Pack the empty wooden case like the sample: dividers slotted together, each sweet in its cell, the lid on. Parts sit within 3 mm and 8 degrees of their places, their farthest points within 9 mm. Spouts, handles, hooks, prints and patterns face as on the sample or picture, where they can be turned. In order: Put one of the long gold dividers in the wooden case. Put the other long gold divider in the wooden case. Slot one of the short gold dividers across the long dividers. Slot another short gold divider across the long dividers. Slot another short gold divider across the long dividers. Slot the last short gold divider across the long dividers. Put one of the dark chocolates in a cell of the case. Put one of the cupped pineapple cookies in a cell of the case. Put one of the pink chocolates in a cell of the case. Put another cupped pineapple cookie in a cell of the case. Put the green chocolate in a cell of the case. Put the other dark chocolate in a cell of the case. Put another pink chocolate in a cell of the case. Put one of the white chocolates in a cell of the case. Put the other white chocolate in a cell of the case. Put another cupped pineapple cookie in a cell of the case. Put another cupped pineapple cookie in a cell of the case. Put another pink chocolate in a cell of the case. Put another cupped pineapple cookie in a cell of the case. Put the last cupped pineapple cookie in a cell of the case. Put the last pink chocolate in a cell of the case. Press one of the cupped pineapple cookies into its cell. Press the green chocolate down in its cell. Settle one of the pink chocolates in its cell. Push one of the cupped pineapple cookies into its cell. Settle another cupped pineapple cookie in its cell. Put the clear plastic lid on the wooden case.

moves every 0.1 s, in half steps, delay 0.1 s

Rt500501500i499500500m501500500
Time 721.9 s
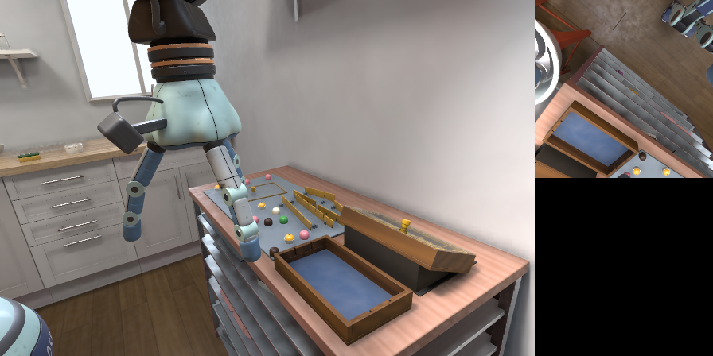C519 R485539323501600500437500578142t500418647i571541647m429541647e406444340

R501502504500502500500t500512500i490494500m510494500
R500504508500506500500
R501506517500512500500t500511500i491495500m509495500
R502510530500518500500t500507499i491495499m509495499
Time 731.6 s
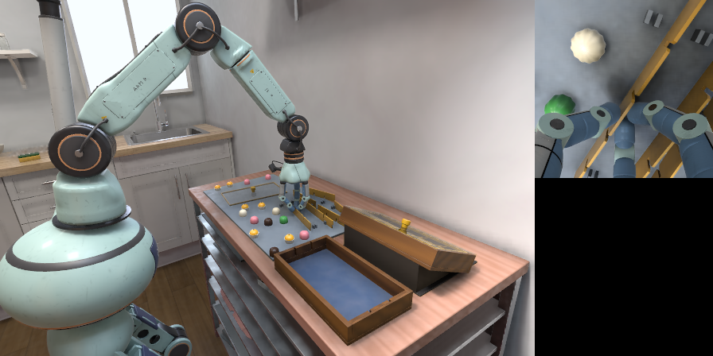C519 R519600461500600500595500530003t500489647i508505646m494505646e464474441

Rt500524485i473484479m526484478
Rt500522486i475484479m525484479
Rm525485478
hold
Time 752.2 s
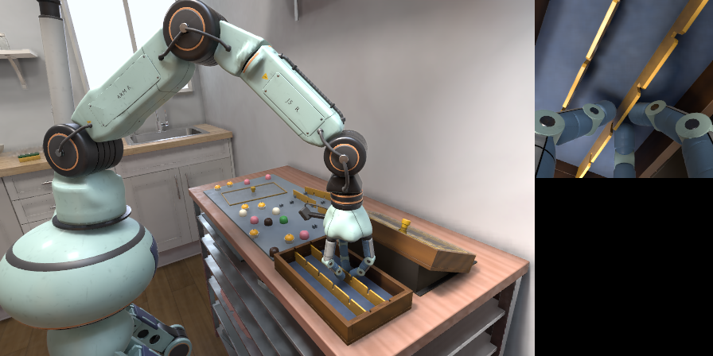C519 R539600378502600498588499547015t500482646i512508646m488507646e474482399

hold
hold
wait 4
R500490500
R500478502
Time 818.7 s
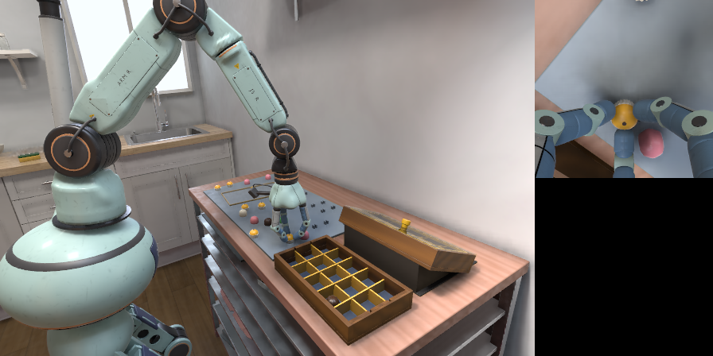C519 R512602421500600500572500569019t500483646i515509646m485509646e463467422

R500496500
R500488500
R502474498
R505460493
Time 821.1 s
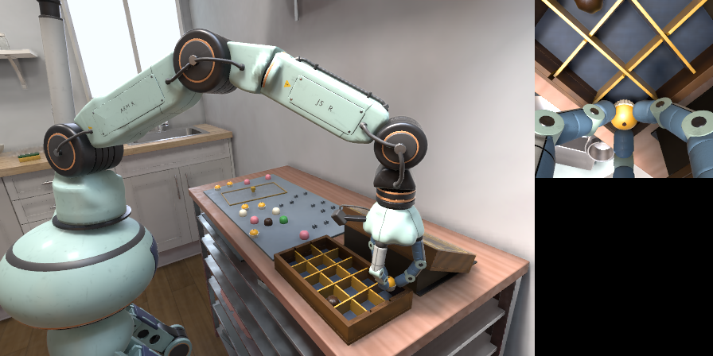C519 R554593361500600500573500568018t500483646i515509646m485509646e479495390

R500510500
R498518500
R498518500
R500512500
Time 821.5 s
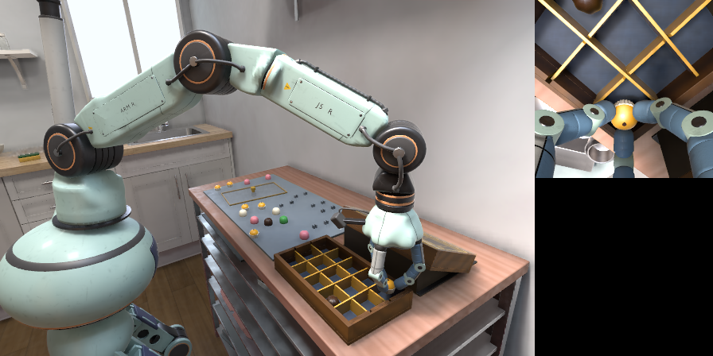C519 R553595361500600500573500568018t500483646i515509646m485509646e480497389

R500506502
hold
R500500500
hold
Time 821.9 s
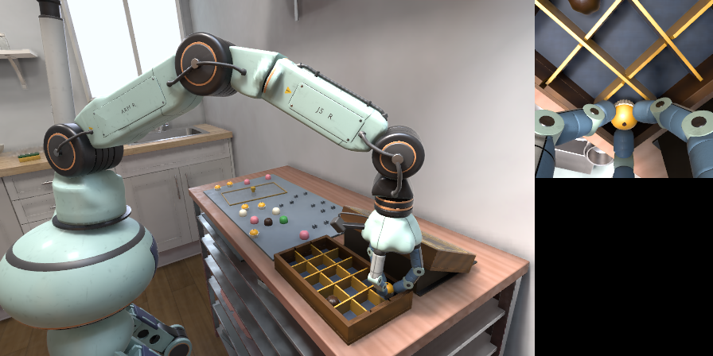C519 R553597361500600500573500568018t500483646i515509646m485509646e480497389

Rt500504499i495496498m507497497
Rt500501499i498499499m502499499
Rt500499500i501501500m499501500
Rt500497500i502502500m497502500
Rt500496500i504502500m496502500
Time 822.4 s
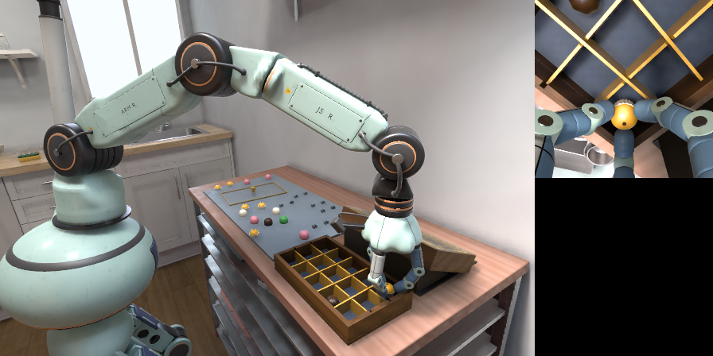C519 R553597361500600500573500568021t500482646i516509646m484509647e480497389

Ri503502500
Ri502501500
Rm497501501
Rm496501501
R500490500
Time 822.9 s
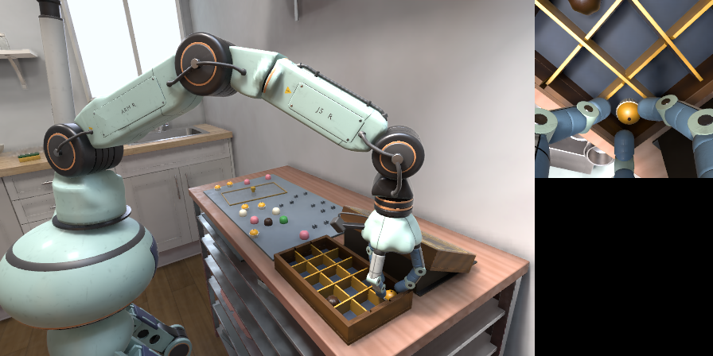C519 R553597361500600500573500568027t500478646i519511646m483510646e480497389

R500480502
R492476515500494500500
R482478534500488500500t500499500m500501500
R470482561500480500500i501500500
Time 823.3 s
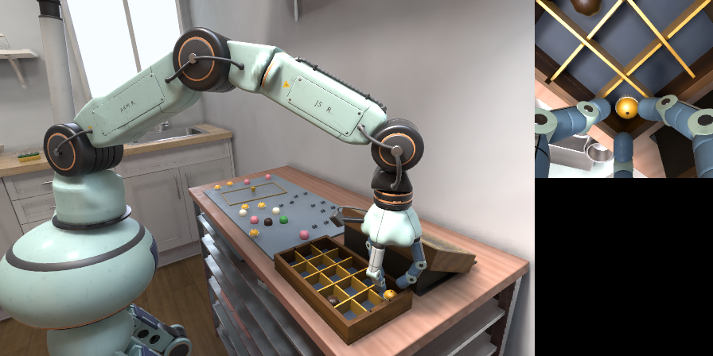C519 R553593363500600500572500570029t500478646i519511646m479511647e479494391

R462488580500474500500
R457494589500472502500t500499500
R454498595502470502500
R452500597502468500500
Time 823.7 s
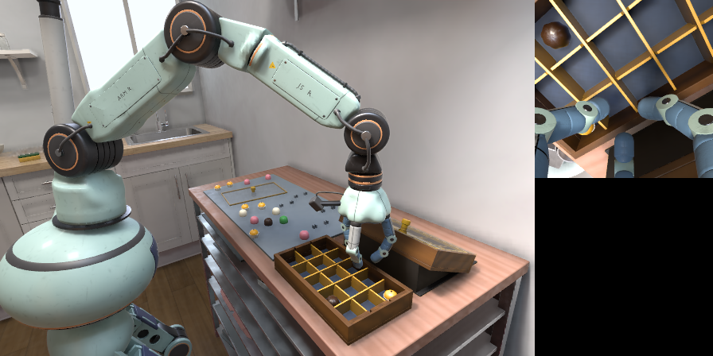C519 R545590378500600499558500581030t500477646i520511646m480512647e474482400

R452500597500468500500
R452500595500468502500
R454500597502468502500
R454500595502468500500
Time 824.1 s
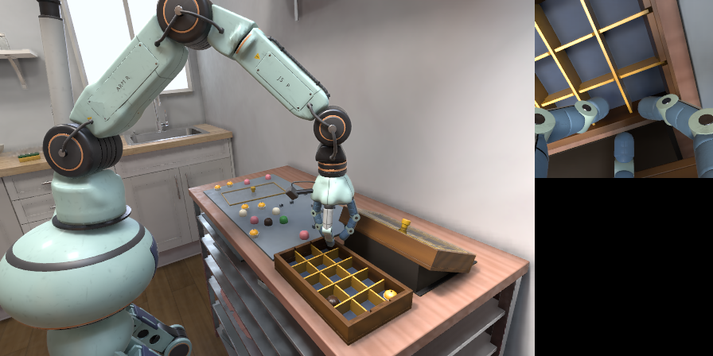C519 R534591400500600499537501593030t500477646i520511646m480512647e468472411

R454504593502470500500
R460512580500476502500
R471520559500482502500
R483522536502490500500
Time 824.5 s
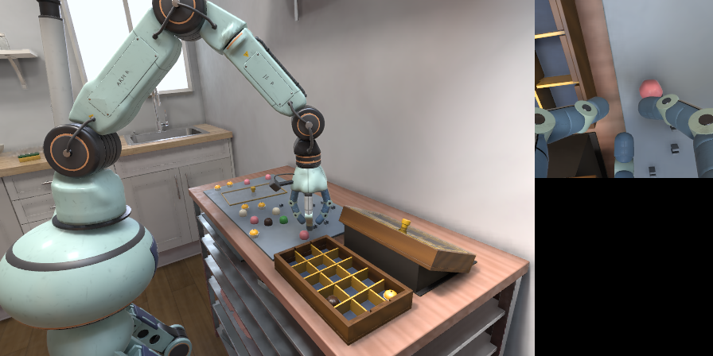C519 R524592421500600499514501599030t500477646i520511646m480512647e463467422

R492520517
hold
R500504500
hold
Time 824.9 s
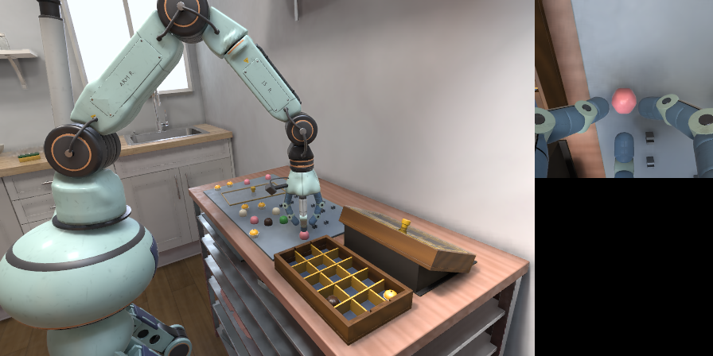C519 R522596425500600500511500599030t500477646i520511646m480512647e464468423

R500500500
R500500500
R500506500
R500514500500498500500
R500522500
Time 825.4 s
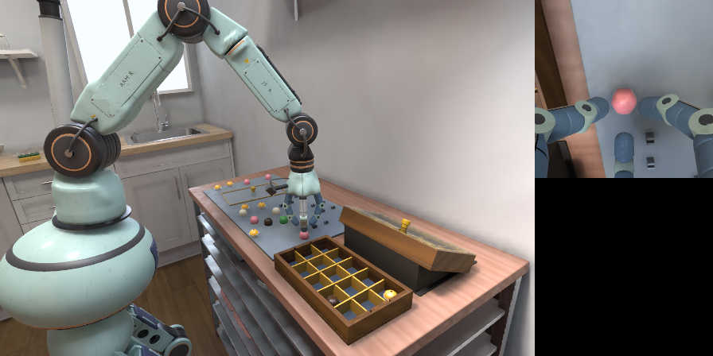C519 R522596425500600500511500599030t500477646i520511646m480512647e464469423

R500524500
R500520500
R500514500
hold
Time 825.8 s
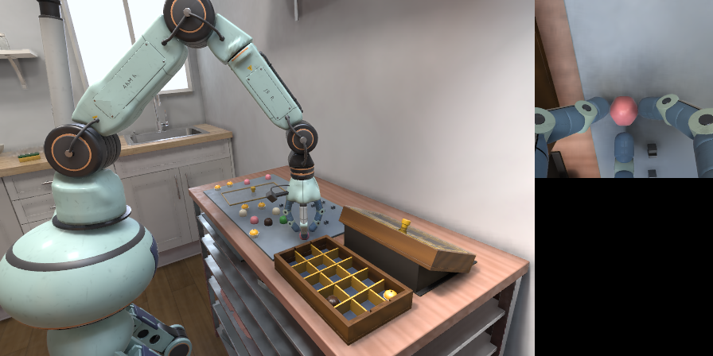C519 R522601425500600500510500599030t500477646i520511646m480512647e467472423

R500502500
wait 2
Rt500504500i496498500m505497500
hold
Rt500504500
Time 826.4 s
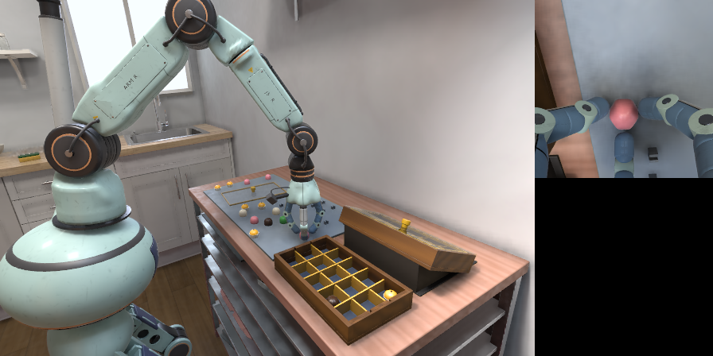C519 R522602425500600500510500599029t500477646i519511646m480512647e467472423

Rt500504500i496498500m505497499
Rt500504500i496498500m505497499
Rt500504500i496498500m505497500
Rt500502499i497498498m503498498
Rt500505497i493496496m507496496
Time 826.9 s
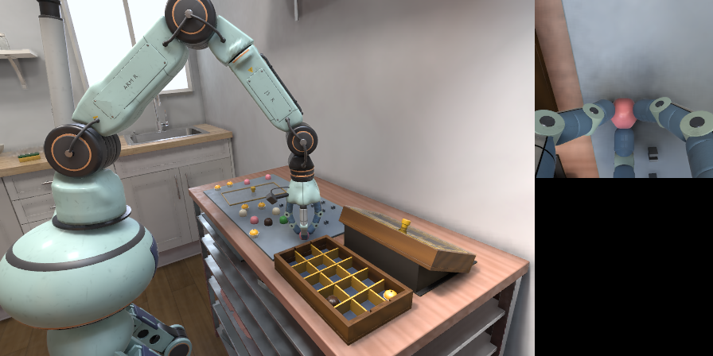C519 R522602425500600500510500599019t500483647i515509647m486509648e467472423

Rm508495495
Rm507496496
hold
hold
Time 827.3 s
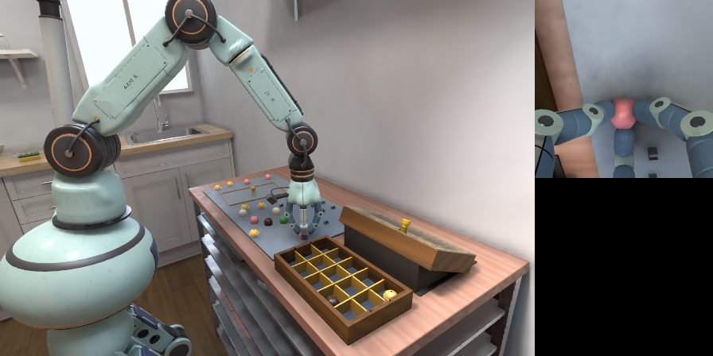C519 R522602425500600500510500599018t500483646i515508646m486508646e467472423

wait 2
R500498500
R500492500
R500482498
R503466494
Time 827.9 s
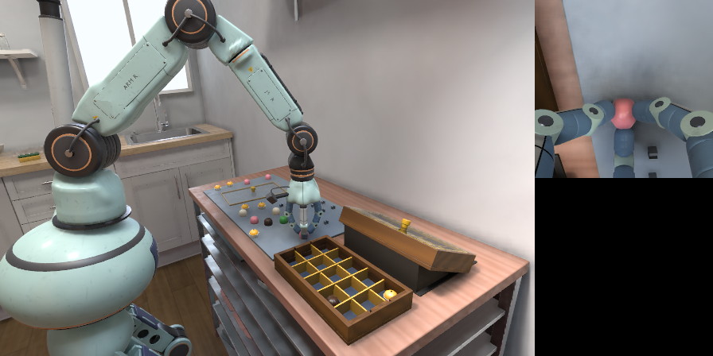C519 R522601425500600500510500599018t500483646i515508646m486508646e467471423

R506454487500502500500
R510456465500506500500
R517466444500512500500
R526478423500516500500
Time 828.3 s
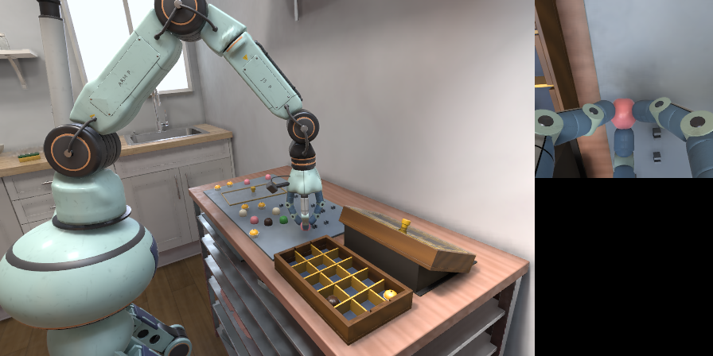C519 R524592419500600500514500599018t500483646i515508646m486508646e463467419

R529490409500518500500
R530498405500518502500
R528500405498518502500
R530500403498520500500
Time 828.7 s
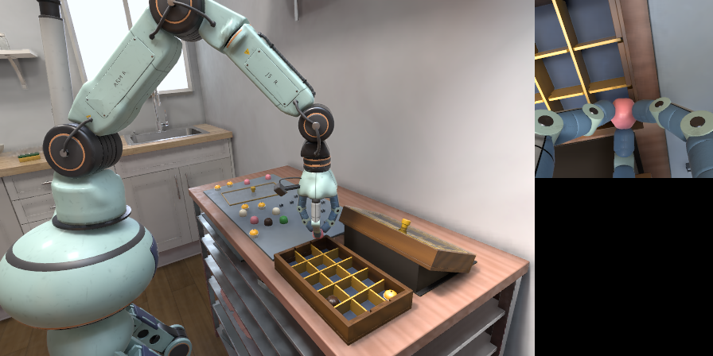C519 R529590402500600501525499597018t500483646i515508646m486508646e465469412

R530500401500520498500
R530500401500520500500
R530500405498518500500
R529502409498518500500
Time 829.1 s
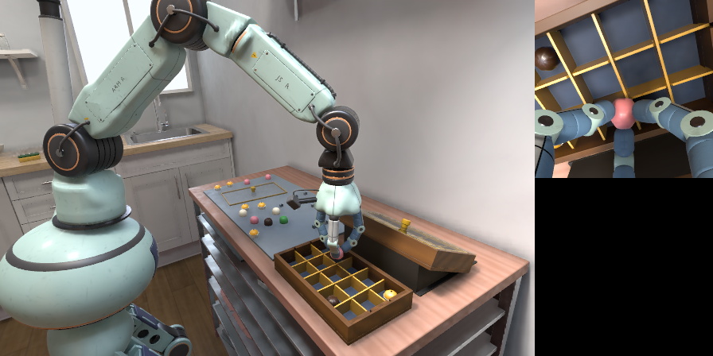C519 R536589380499600501540499592018t500483646i515508646m486508646e469475401

R527504411498518498500
R524508422498516498500
R520512440500510500500
R513514463500506500500
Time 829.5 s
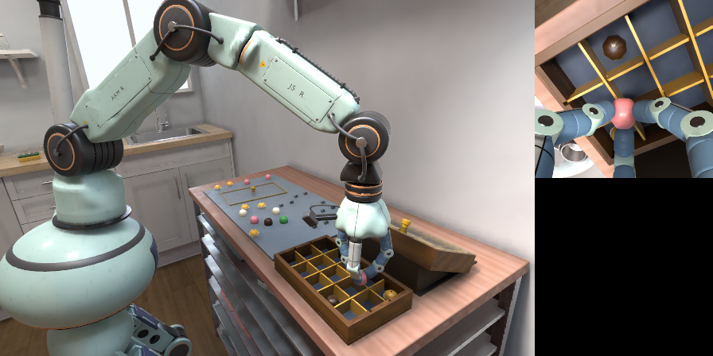C519 R542590361500600500551500586018t500483646i515508646m486508646e473483391

R506514481
R501508494
hold
R500500500
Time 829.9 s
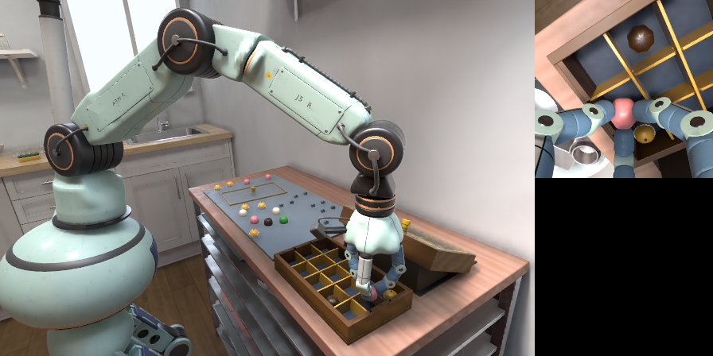C519 R543593356500600500553500585018t500483646i515508646m486508646e475488388

hold
R500502500
R502510502
R504520502
R502520500
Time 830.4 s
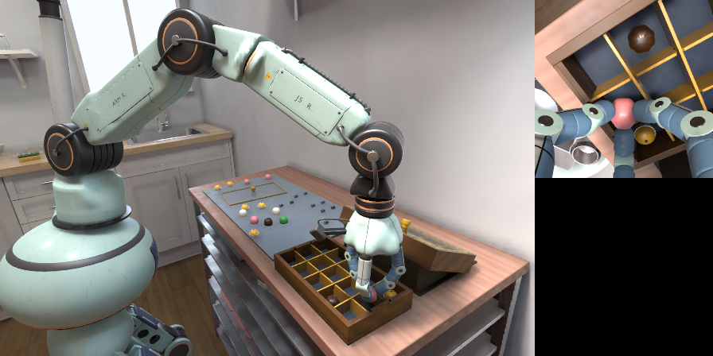C519 R544595356500600500553500585018t500483646i515508646m486508646e475489387

R500518500
hold
hold
hold
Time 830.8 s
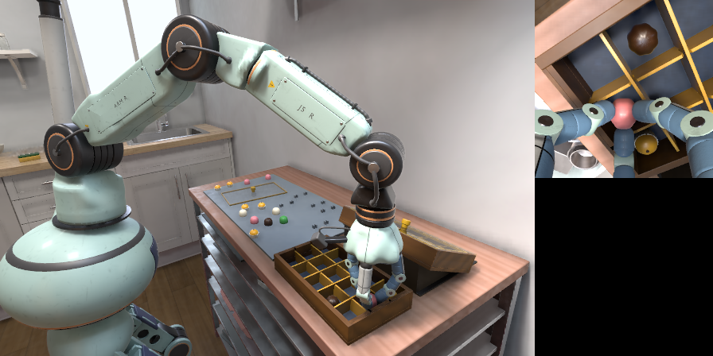C519 R544598356500600500553500585018t500483646i515508646m486508646e476490387

R500500500t500502499i497498498m503498499
Rt500499500i499500500m501500500
Rt500498500i502501500m498501500
Rt500496500i504502500m496502500
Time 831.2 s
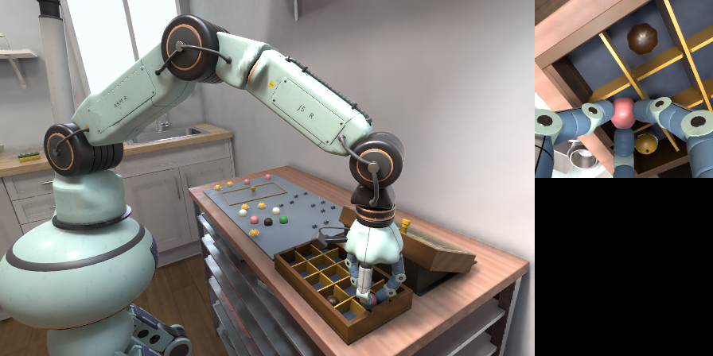C519 R544598356500600500553500585019t500482646i515509646m486509647e476490387

Rt500496500i504502500
Rt500497500i503502500m496502500
Rm496502500
Rm496503500
R500496500i502501500
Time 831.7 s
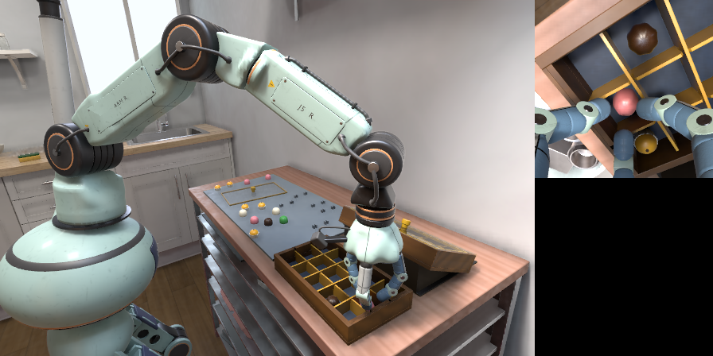C519 R544597356500600500553500585026t500479646i519510646m482510646e476490387

R500486500
R495478507i501501500
R485472520m500500501
R471474539500502500500
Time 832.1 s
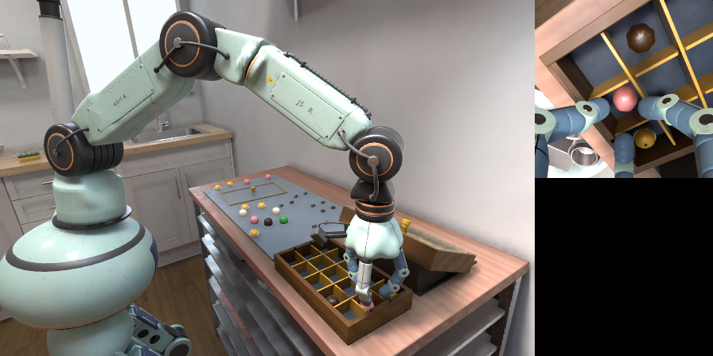C519 R543595357500600500553500585030t500478646i520511646m479512646e475488388

R454482559t500499500
R442490575500504500500
R437494583
R437498585500504502500
